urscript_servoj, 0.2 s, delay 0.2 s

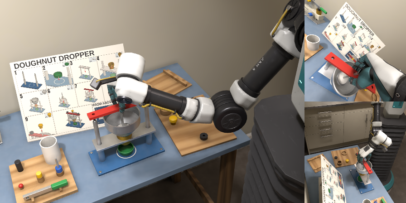R joints 29 -2 89 -35 -100 55, 517 -308 220, -1 2 -100, 39 -92 -2, 23, tips 15 24 124, 21 62 126, 4 62 125, -13 62 122, -28 58 109. Torso joints 452. Base. Camera 447 650 1000, -3 -78 -63, -99 8 -5
servoj([0.5087, -0.0385, 1.5593, -0.6190, -1.7530, 0.9671])
rq_move(195)
set_thumb([0.015, 0.024, 0.124])
set_index([0.021, 0.062, 0.126])
set_middle([0.004, 0.062, 0.125])
set_ring([-0.013, 0.062, 0.122])
set_little([-0.028, 0.058, 0.109])
set_torso([0.452])
set_base([0.000, 0.000, 0.0000])

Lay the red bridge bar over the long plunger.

servoj([0.4995, -0.0384, 1.5539, -0.6176, -1.7415, 0.9754])
rq_move(234)
set_thumb([0.014, 0.042, 0.119])
set_index([0.021, 0.054, 0.123])
set_middle([0.004, 0.054, 0.122])
set_ring([-0.012, 0.060, 0.121])
set_little([-0.027, 0.059, 0.109])
set_base([0.000, 0.000, 0.0001])
